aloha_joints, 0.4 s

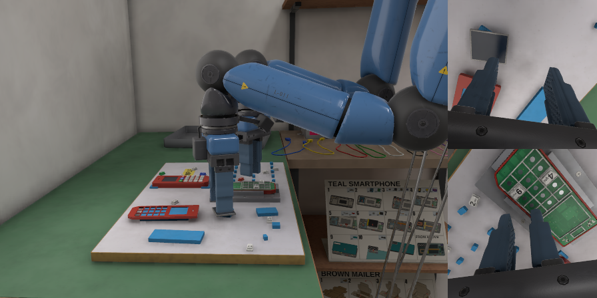R joints -23 4 106 0 -110 56, 425 -68 67, 1 0 -100, 54 84 0, 20. L joints -13 8 101 0 -109 30, 469 129 67, 0 0 -100, -29 96 0, 52. Torso joints 731. Base. Camera 385 833 322, 11 -97 -22, -99 -10 -3
[-0.219, 0.136, 1.769, -0.001, -1.902, 0.516, 0.56, -0.406, 0.072, 1.851, -0.003, -1.918, 0.976, 0.22, 0.731, 0.000, 0.000, 0.000]

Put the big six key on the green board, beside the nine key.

[-0.219, 0.136, 1.768, -0.001, -1.902, 0.516, 0.56, -0.356, 0.069, 1.856, -0.003, -1.921, 1.553, 0.22, 0.731, 0.000, 0.000, 0.000]
